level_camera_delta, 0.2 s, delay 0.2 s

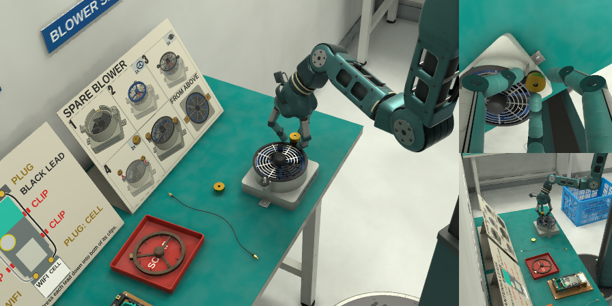R 94 986 1043, 1 100 1, 99 0 -14, 36, tips 0 -27 153, 22 13 153, -23 13 153. Camera 1076, -5 70 71, 100 7 0

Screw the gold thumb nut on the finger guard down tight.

R499499501499414500501t500500500i500501500m500500500
